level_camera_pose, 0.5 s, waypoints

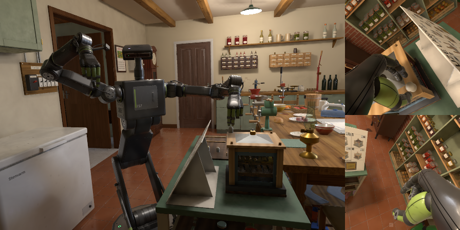R -334 27 1014, 0 100 0, 52 0 -86, 22, tips 15 21 124, 15 72 125, 6 43 74, -10 40 66, -21 39 60. L 282 246 1139, -3 100 2, 22 -2 98, 31, tips 15 -24 124, 24 -70 125, 6 -70 126, -10 -40 66, -21 -39 59. Base. Camera 514, -1 17 99, 100 4 0
R416507504500600500552500414022t500500500i500500500m500500500r500500500l500500500 L571561535497600502522498598031t500500500i500500500m500500500r500500500l500500500 B500500500

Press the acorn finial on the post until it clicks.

L570562535497600502522498598015t500493500i500508500m500510499l501500499
